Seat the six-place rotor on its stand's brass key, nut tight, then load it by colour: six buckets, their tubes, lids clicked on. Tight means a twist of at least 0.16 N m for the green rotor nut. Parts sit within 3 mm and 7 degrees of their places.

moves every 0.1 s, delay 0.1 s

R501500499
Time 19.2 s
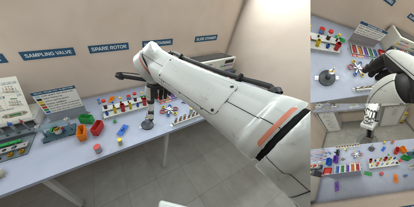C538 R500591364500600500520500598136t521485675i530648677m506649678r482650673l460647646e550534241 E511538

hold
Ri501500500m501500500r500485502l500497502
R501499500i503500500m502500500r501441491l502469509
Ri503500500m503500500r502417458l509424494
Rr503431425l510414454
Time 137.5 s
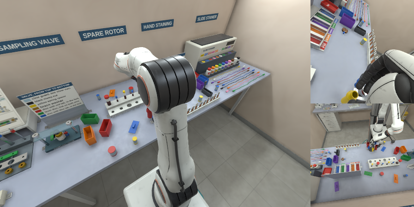C545 R492631403500600499596500527031t531540677i530591678m506595678r486557594l469555584e505535301 E468545

R495501534502482500500
R495501535502481500500
R495502534502482501500
R495502533501482501500
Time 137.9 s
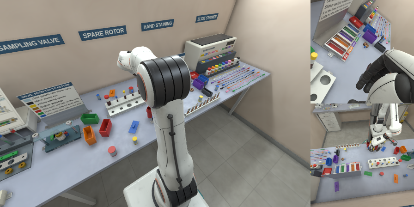C545 R490632418500600499585500552031t531540677i530591678m506595678r486557594l469555584e504537306 E468545

R496501534502481500500
R496502534502481500500
R495502534502482501500
R495502534501482501500
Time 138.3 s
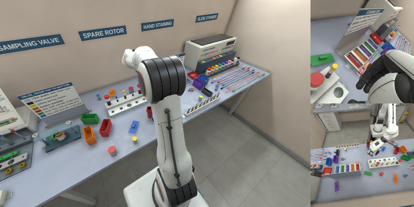C545 R488633433501600499568500574031t531540677i530591678m506595678r486557594l469555584e504540312 E468545

R495501534502481501500
R496501533502482501500
R496501532502483501500
R496501529502485501500
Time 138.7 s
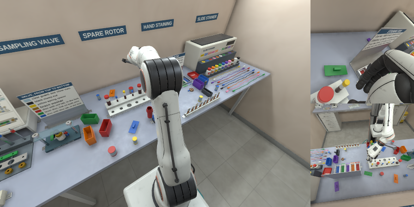C545 R485634448501600499545501589031t531540677i530591678m506595678r486557594l469555584e504544319 E468545

R497500520502489501500
R499500512502494501500
R500500505501497501500
hold
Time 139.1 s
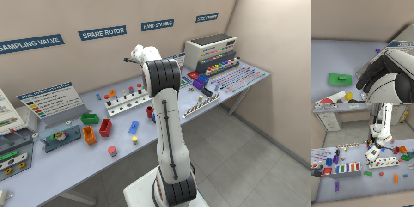C545 R484634455500600499532500595031t531540677i530591678m506595678r486557594l469555584e504547325 E468545

R500499500501500500500
R500499499
hold
hold
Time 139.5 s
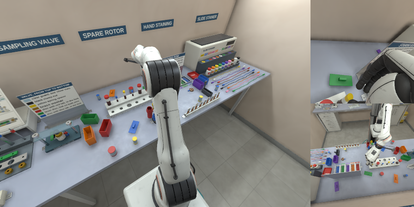C545 R484635456500600500532500595031t531540677i530591678m506595678r486557594l469555584e504547325 E468545

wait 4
R500503499
R500508499
R500515499
R500517499500501501500
